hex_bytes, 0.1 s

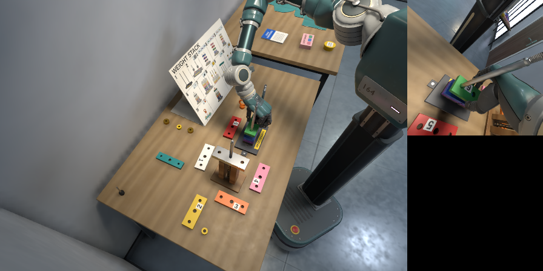R 187 756 580, -4 99 -12, 89 -1 -45, 38, tips 16 11 125, 24 64 126, 6 64 125, -10 40 59, -21 38 54. Base. Camera 868, -3 82 57, 100 4 0

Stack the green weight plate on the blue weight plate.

8117FB845800800800C2A800800800800800800800800800800800800800800800800800800
